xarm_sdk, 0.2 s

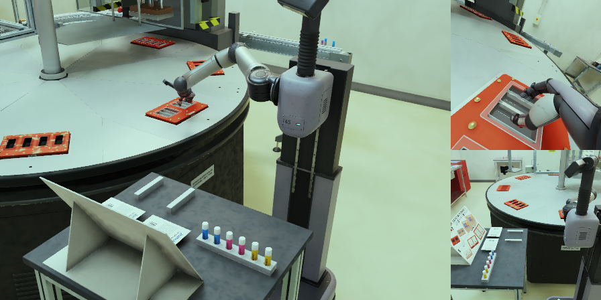R -132 -672 938, -11 -42 -90, -99 9 8, 33, tips 13 17 104, 20 62 106, 5 62 105, -9 36 47. Base. Camera 1545 567 1791, -76 -45 -47, -52 85 3
arm.set_servo_cartesian([-132.5, -672.1, 938.3, 174.8, -25.3, -92.7])
arm.set_gripper_position(345)
arm.move_thumb(12.5, 16.6, 104.2)
arm.move_index(19.7, 61.7, 105.7)
arm.move_middle(5.0, 62.0, 105.2)
arm.move_ring(-8.6, 35.8, 47.1)
base.move(0.0, 0.0, 0.0)

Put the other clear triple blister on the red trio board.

arm.set_servo_cartesian([-132.2, -672.6, 932.4, 174.9, -25.3, -92.7])
arm.set_gripper_position(189)
arm.move_thumb(13.0, 27.5, 102.2)
arm.move_index(19.2, 56.0, 104.8)
arm.move_middle(4.6, 56.3, 103.3)
base.move(-0.1, -0.1, 0.0)
